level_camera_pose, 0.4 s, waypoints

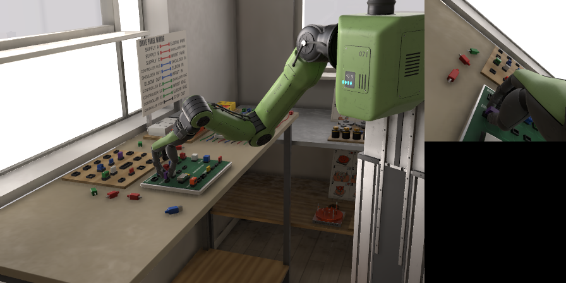R -152 501 1309, 0 100 8, -89 -3 46, 4, tips 15 36 124, 24 54 126, 6 56 125, -10 43 56. Base. Camera 545, -1 30 95, 100 4 0
R462625577500600508411497546004t500500500i500500500m500500500r500500500 B500500500

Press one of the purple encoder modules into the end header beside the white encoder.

R462627578500600508411497546000t504520492i497488495m499489495
